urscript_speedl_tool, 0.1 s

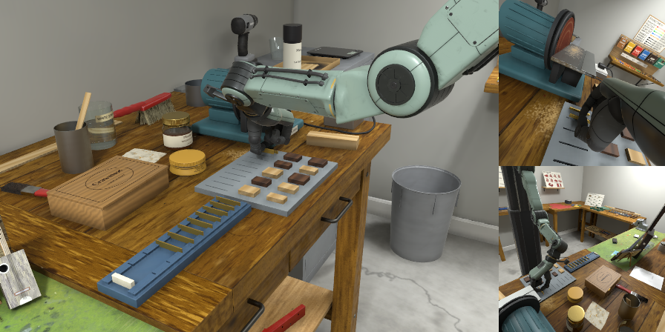R 27 437 1061, -9 97 22, 64 -11 76, 0, tips 22 48 128, 25 64 131, 8 53 80, -13 50 72. Base. Camera 463, -1 41 91, 100 2 0

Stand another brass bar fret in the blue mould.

speedl(in_tool([-0.026, -0.114, -0.072, 0.00, 0.00, 0.00]), a=5)
rq_move(255)
set_thumb([0.000, 0.000, 0.000])
set_index([0.000, 0.000, 0.000])
set_middle([0.000, 0.005, -0.015])
set_ring([0.000, 0.003, -0.010])
set_base([0.000, 0.000, 0.00])
